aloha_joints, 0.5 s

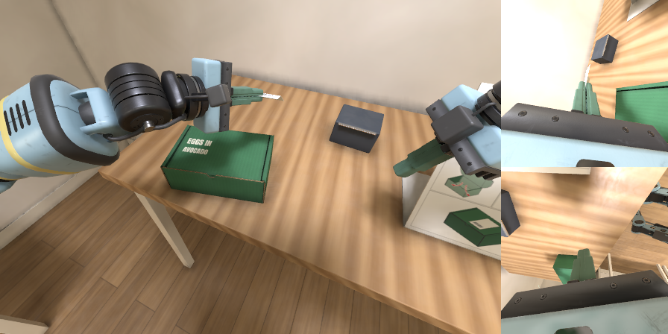R joints 121 68 -73 124 105 -84 -35, 433 -249 1039, 17 34 -93, -98 -1 -18, 0. L joints 104 37 -70 112 -128 36 -46, 582 -5 1086, 57 -77 -28, -32 10 -94, 0. Torso joints 395. Base. Head 1 47. Camera 197 1 1298, 68 1 -74, 1 -100 0
[1.811, 0.645, -1.217, 1.953, -2.233, 0.631, -0.809, 0.00, 2.106, 1.193, -1.272, 2.160, 1.827, -1.460, -0.604, 0.00, 0.395, 0.000, 0.000, 0.000, 0.010, 0.828]

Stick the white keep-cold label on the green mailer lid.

[1.812, 0.646, -1.218, 1.949, -2.229, 0.627, -0.812, 0.00, 2.106, 1.189, -1.273, 2.158, 1.825, -1.460, -0.603, 0.00, 0.395, -0.025, -0.045, 0.099, 0.012, 0.829]
